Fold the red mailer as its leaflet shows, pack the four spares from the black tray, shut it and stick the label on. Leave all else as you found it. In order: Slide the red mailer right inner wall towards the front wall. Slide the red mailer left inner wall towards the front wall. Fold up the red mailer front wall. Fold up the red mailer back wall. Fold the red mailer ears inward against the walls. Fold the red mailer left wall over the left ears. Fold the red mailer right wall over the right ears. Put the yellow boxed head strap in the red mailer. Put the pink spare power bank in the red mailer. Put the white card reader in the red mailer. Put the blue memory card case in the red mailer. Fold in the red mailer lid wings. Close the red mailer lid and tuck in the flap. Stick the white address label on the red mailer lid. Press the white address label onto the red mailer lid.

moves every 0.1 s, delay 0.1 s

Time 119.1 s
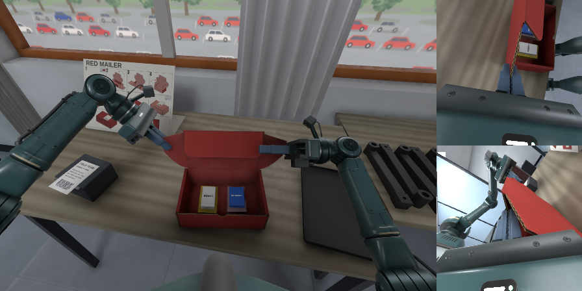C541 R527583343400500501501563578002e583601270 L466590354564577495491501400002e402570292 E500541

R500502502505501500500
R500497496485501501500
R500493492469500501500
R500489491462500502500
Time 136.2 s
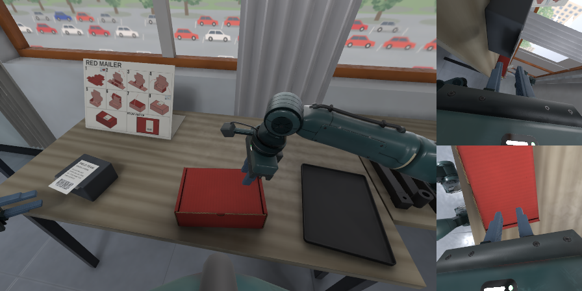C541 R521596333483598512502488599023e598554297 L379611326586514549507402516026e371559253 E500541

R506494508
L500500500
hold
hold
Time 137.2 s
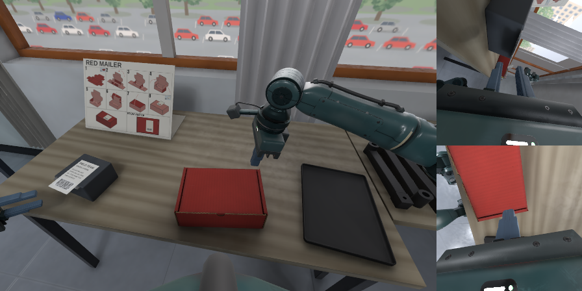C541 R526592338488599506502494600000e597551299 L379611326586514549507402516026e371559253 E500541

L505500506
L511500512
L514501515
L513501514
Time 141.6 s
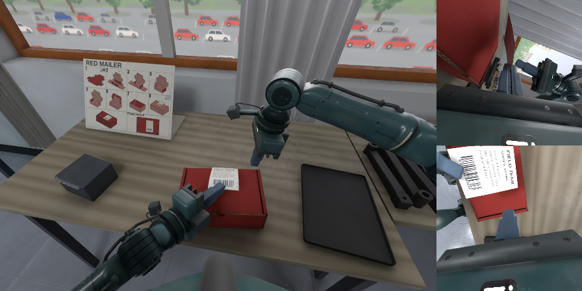C541 R526592338488599506502494600000e597551299 L506596322565513575501401517000e413609237 E500541

hold
L500500500
R500500500 L501500499500500500500
hold
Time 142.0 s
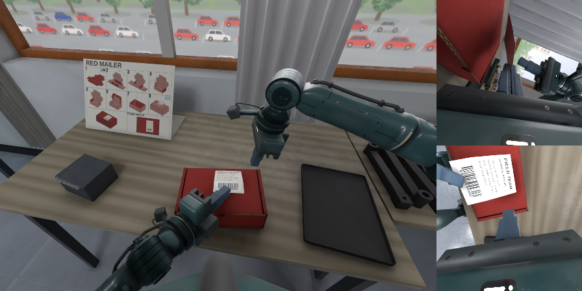C541 R526592338488599506502494600000e597551299 L507597322565514575501401517000e414609236 E500541

R495503502 L500504500
R484508505 L501512501
R476512507 L502520501
R473514508 L502523500
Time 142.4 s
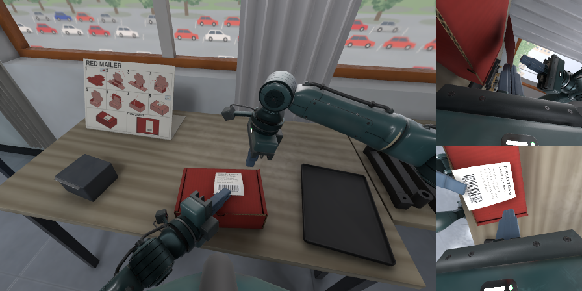C541 R520595340488599506502494600000e592552302 L507601322564514575501401517000e416610234 E500541

R474515508 L502519500500499500500
R476518508500501500500 L501510500
R482523506 L500503500
R490527503
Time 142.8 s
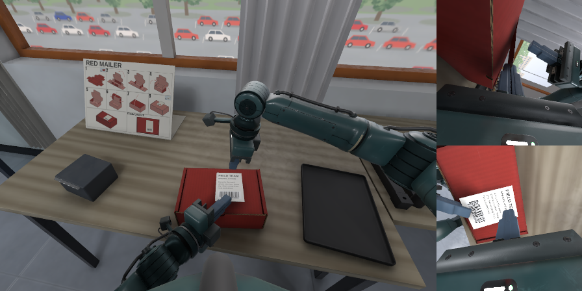C541 R511601343488599506503494600000e584555305 L508606322564513576500401517000e418610231 E500541

R496526501e497508499
R499520500
R500513501
R500512500
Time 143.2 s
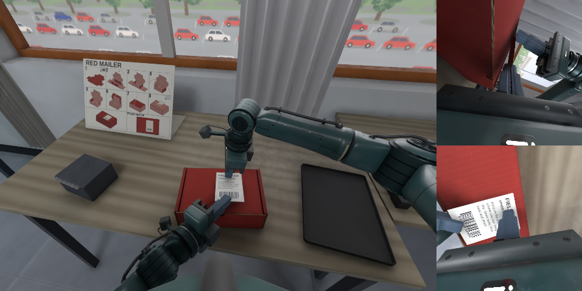C541 R509611343488599506503494600000e582559304 L508606322564514576501401517000e417610231 E500541

R500510500
R500511500
hold
hold
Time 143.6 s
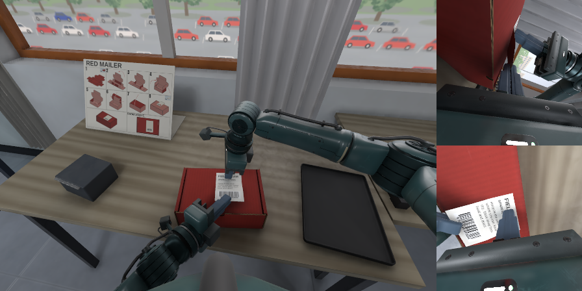C541 R509611344488599507503494600000e581559305 L508606323564514576501401517000e417611231 E500541

R500508500 L500498500500500500513
R500506500
hold
L500499498
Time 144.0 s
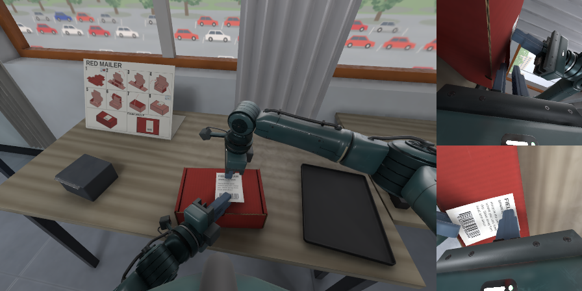C541 R509611344488599506503494600000e581559305 L508606322564514576501401517013e417610231 E500541

L500498487
R500504500 L498497476500501499500
R500497499 L491498475500506500500
R500489496 L484497481500512500500
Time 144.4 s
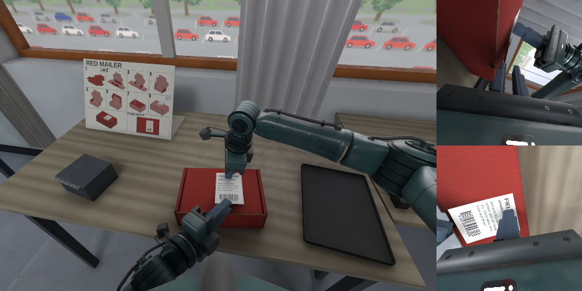C541 R509611343488599506503494600000e581559304 L506605315566514574501401517013e413608226 E500541

R499490487 L477497488500518500500
R500499478 L471497493500521500527
R500510482 L464498497500517500500
R500515492 L460498497500511500500
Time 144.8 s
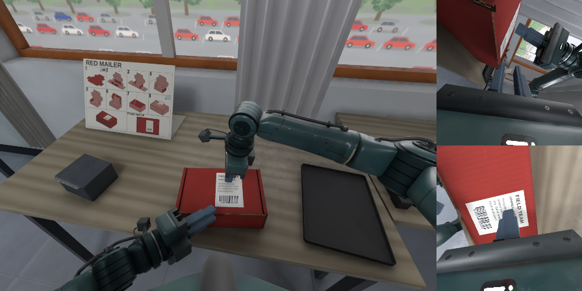C541 R509610337488599506503494600000e584559303 L494604311583514555506402516027e386590240 E500541

R500511498 L459497496500507500500
R500504499 L458497496500506500500
R500496499 L459498497500506500500e476456496
R500489496 L462498497500506500500e482461495
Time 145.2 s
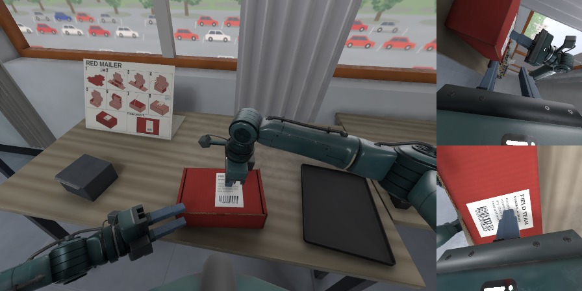C541 R509611336488599506503494600000e584560303 L477602309588514546507402516040e372569241 E500541

R499490487 L476498497e490476496
R499499479 L491499498e497491499
R500510483
R500514492
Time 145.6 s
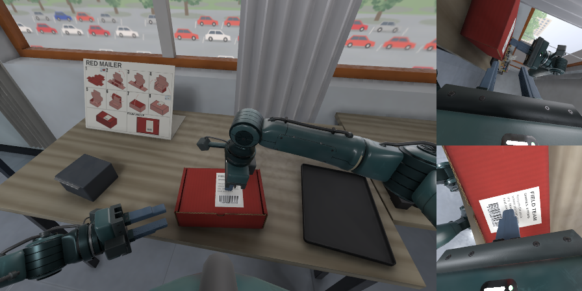C541 R509610330488599506503494600000e586560302 L470602308589514543508402516040e370563240 E500541

R500511498
R500504499
R500496499 L500501501
R500488496
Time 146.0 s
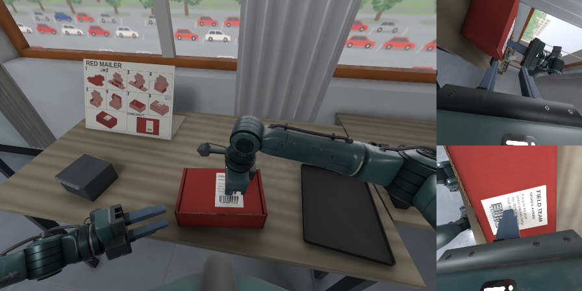C541 R509612329488599507503494600000e586561302 L470602308589514543508402516040e370563240 E500541

R499490487
R499500478
R500510482
R500514492
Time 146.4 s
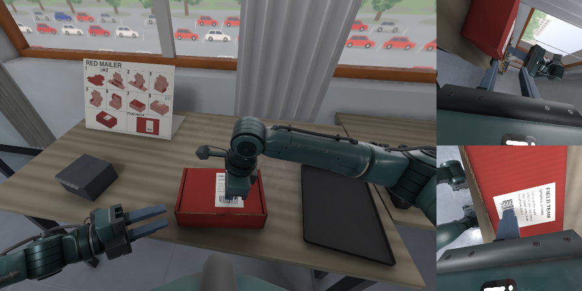C541 R509610322488599507503494600000e588562301 L470602308589514543508402516040e370563240 E500541

R500510498
hold
hold
hold
R505483499499500500540
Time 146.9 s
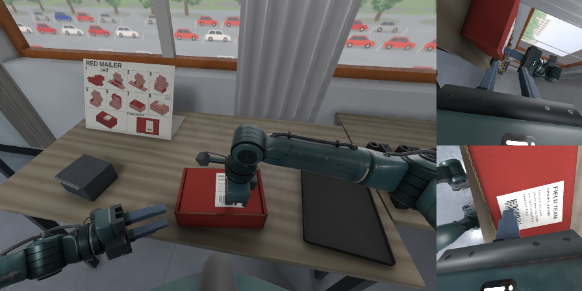C541 R509612322488599507503494600000e588563301 L470602308589514543508402516040e370563240 E500541

R512464498499500500540
R527459497500500500540e525477495
R541469495500499500540e536479486
R550475495500500500540
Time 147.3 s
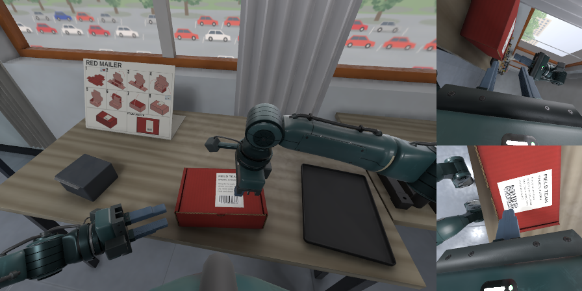C541 R520598320488599506503494600005e598555298 L471602308589514543508402516040e370563240 E500541

R551478494500500500540
R551479493500500500540
R547481494500500500537
R530488496
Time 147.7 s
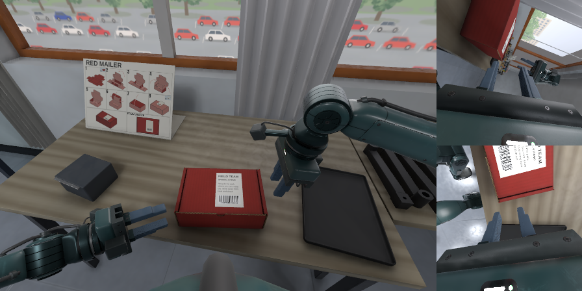C541 R538590318488599507503494600037e611550288 L470602308589514543508402516040e370563240 E500541

R511496499
hold
hold
hold
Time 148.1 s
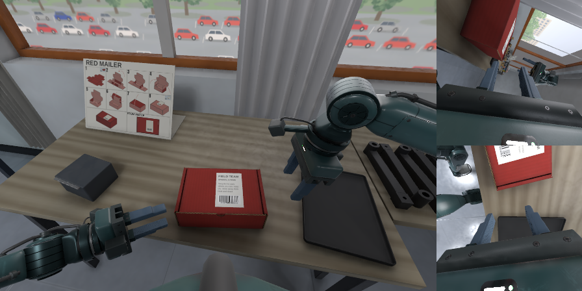C541 R543588317488599506503494600060e616548283 L470602308589514543508402516040e370563240 E500541

hold
hold
hold
hold
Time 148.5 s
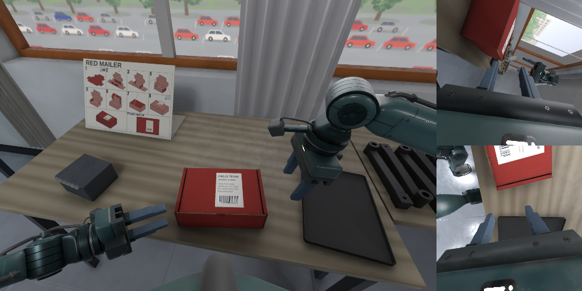C541 R543588317488599506503494600060e616548283 L470602308589514543508402516040e370563240 E500541

hold
hold
hold
hold
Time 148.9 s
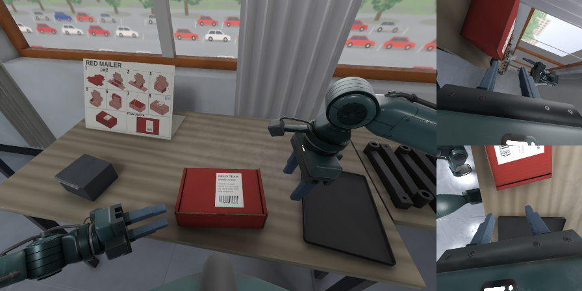C541 R543588317488599506503494600060e616548283 L470602308589514543508402516040e370563240 E500541

done
